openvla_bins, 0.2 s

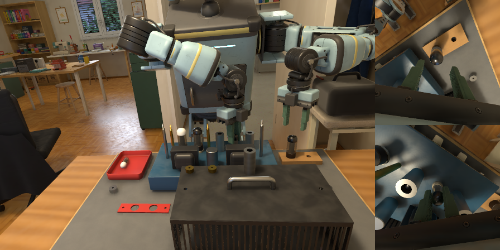R 160 46 820, 10 91 41, 79 -32 53, 20. L 354 -4 793, 9 91 41, 62 27 -74, 50. Base. Camera 691, -9 -91 -41

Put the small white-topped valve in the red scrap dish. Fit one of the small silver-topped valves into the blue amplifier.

128 131 129 128 128 128 0 128 128 128 128 128 128 116 128 128 128
